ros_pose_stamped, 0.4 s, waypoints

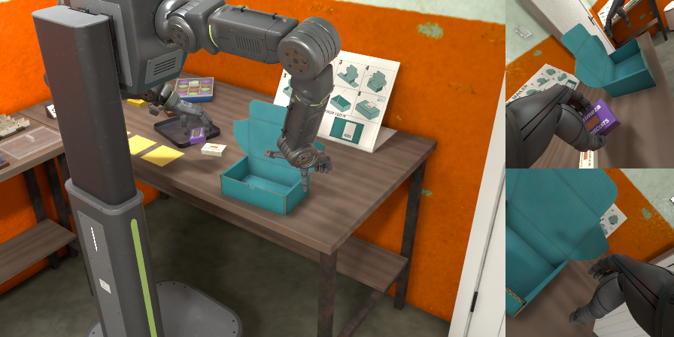R 264 -402 117, 17 3 -99, 97 17 17, 68, tips 12 -1 105, 17 80 105, 3 79 105, -11 80 102, -23 80 90. L 257 14 123, 13 -15 -98, -63 75 -20, 42, tips 13 -10 105, 18 -64 105, 3 -64 105, -10 -64 102, -23 -61 92. Base. Camera -751 -1090 879, 64 57 -51, 65 -76 -3
right_pose: {position: {x: 0.2642, y: -0.4020, z: 0.1173}, orientation: {x: 0.641, y: 0.763, z: 0.065, w: 0.057}}
right_gripper: {position: 0.0681}
right_thumb: {thumb_x: 0.0124, thumb_y: -0.0012, thumb_z: 0.1049}
right_index: {index_x: 0.0174, index_y: 0.0795, index_z: 0.1053}
right_middle: {middle_x: 0.0033, middle_y: 0.0794, middle_z: 0.1052}
right_ring: {ring_x: -0.0107, ring_y: 0.0797, ring_z: 0.1021}
right_little: {little_x: -0.0229, little_y: 0.0802, little_z: 0.0897}
left_pose: {position: {x: 0.2571, y: 0.0142, z: 0.1232}, orientation: {x: -0.340, y: 0.935, z: -0.094, w: 0.036}}
left_gripper: {position: 0.0421}
left_thumb: {thumb_x: 0.0125, thumb_y: -0.0096, thumb_z: 0.1045}
left_index: {index_x: 0.0176, index_y: -0.0641, index_z: 0.1051}
left_middle: {middle_x: 0.0032, middle_y: -0.0644, middle_z: 0.1053}
left_ring: {ring_x: -0.0105, ring_y: -0.0645, ring_z: 0.1022}
left_little: {little_x: -0.0229, little_y: -0.0607, little_z: 0.0919}
base: {forward: 0.0000, left: 0.0000, turn_left: 0.000}

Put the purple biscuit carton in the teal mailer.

right_pose: {position: {x: 0.2645, y: -0.4021, z: 0.1173}, orientation: {x: 0.641, y: 0.763, z: 0.065, w: 0.057}}
right_gripper: {position: 0.0680}
right_thumb: {thumb_x: 0.0125, thumb_y: -0.0011, thumb_z: 0.1049}
right_index: {index_x: 0.0174, index_y: 0.0797, index_z: 0.1053}
right_middle: {middle_x: 0.0033, middle_y: 0.0796, middle_z: 0.1052}
right_ring: {ring_x: -0.0107, ring_y: 0.0806, ring_z: 0.1020}
right_little: {little_x: -0.0230, little_y: 0.0812, little_z: 0.0896}
left_pose: {position: {x: 0.2367, y: -0.0776, z: 0.1187}, orientation: {x: -0.204, y: 0.977, z: -0.059, w: 0.012}}
left_gripper: {position: 0.0271}
left_thumb: {thumb_x: 0.0123, thumb_y: -0.0220, thumb_z: 0.1035}
left_index: {index_x: 0.0173, index_y: -0.0562, index_z: 0.1041}
left_middle: {middle_x: 0.0033, middle_y: -0.0608, middle_z: 0.1047}
left_ring: {ring_x: -0.0104, ring_y: -0.0632, ring_z: 0.1020}
left_little: {little_x: -0.0229, little_y: -0.0604, little_z: 0.0919}
base: {forward: -0.0001, left: -0.0002, turn_left: 0.000}
